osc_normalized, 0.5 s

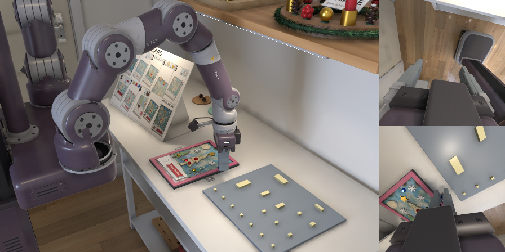R 451 -174 835, -1 0 -100, -42 -91 0, 11. L 110 448 901, 0 -1 -100, 0 -100 1, 94. Base. Camera -91 -960 1495, 42 77 -48, 87 -49 -3

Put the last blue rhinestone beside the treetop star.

[0.308, 0.595, -0.010, 0.000, 0.000, 0.000, 1.00, 0.001, 0.002, -0.001, 0.000, 0.000, 0.000, -1.00, 0.000, 0.000, 0.000]
